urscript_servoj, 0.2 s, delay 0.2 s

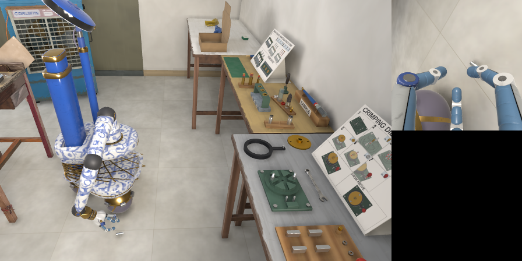R joints 90 100 -22 72 81 68 5, 110 -371 109, 70 15 -70, -69 -14 -71, 40, tips 0 -28 146, 24 14 146, -24 14 146. Torso joints 115. Base. Camera 520 -1442 1572, 6 82 -57, 100 -4 4
servoj([1.5701, 1.7531, -0.3846, 1.2549, 1.4176, 1.1808, 0.0833])
rq_move(184)
set_thumb([0.000, -0.028, 0.146])
set_index([0.024, 0.014, 0.146])
set_middle([-0.024, 0.014, 0.146])
set_torso([0.115])
set_base([0.000, 0.000, 0.0000])

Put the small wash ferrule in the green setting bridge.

servoj([1.5856, 1.8385, -0.3686, 1.1506, 1.4299, 1.1523, 0.0995])
rq_move(183)
set_middle([-0.024, 0.014, 0.147])
